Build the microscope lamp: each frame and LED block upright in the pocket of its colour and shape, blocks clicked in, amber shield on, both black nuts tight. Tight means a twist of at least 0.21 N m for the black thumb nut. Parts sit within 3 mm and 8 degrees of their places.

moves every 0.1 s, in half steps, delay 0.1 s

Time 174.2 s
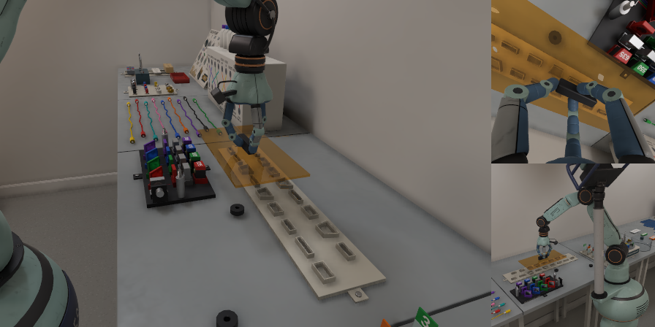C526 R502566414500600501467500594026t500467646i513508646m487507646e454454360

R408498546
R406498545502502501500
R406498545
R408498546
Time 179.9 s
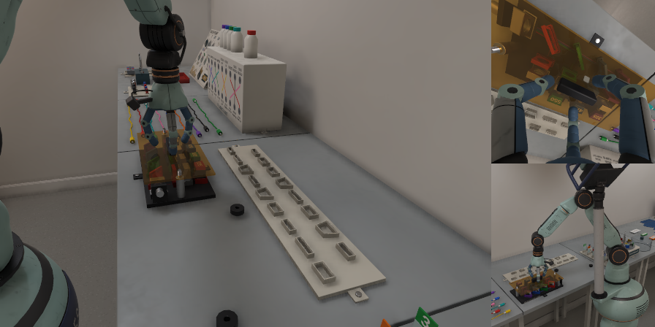C526 R455576435500600501469499595066t500459646i536521646m465521646e440455373

R517456448500504500500
R528470418498506499500
R532484402498506499500
R533496400499506502500
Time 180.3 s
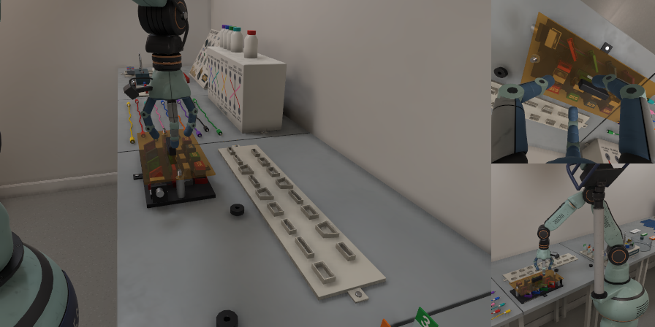C526 R460568422500600501472499596066t500459646i536521646m465521646e439449362

R533500400499508502500
R533500400498506499500
R532500397498506499500
R534500398498506499500
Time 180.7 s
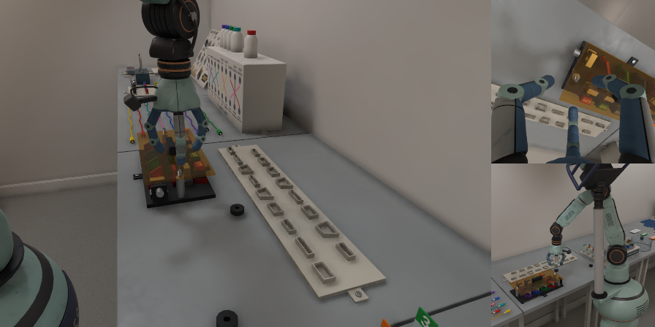C526 R468568400499600501476499597066t500459646i536521646m465521646e438444348

R534500398498506499500
R533500400498506499500
R533498400496508498500
R533498400496508500500
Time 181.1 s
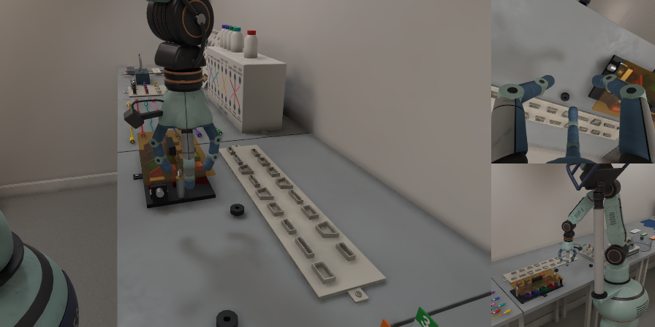C526 R476568378500600502481498598066t500459646i536521646m465521646e435441337

R534500398497506501500
R535500396498506499500
R534500398498506499500
R533500400498506499500
